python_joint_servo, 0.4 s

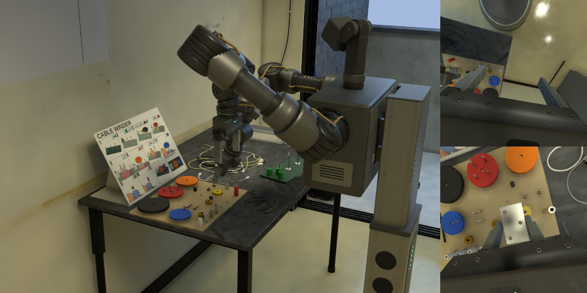R joints 92 15 -111 105 -70 -29 2, 560 -115 101, 43 -1 -90, -4 -100 -1, 47. L joints 134 27 -111 135 -62 28 -162, 378 174 323, 0 0 -100, 0 100 0, 110. Torso joints 711. Base. Camera -341 1594 925, 44 -83 -34, -89 -46 0
right.servo_j([1.612, 0.260, -1.943, 1.830, -1.215, -0.498, 0.028])
right.gripper.move(0.047)
left.servo_j([2.334, 0.467, -1.933, 2.349, -1.090, 0.483, -2.836])
left.gripper.move(0.110)
torso.move(0.711)
base.move(0.000, 0.000, 0.000)

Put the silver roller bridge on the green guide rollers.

right.servo_j([1.669, 0.515, -1.980, 2.103, -1.248, -0.538, 0.079])
right.gripper.move(0.037)
left.servo_j([2.336, 0.468, -1.932, 2.350, -1.091, 0.485, -2.836])
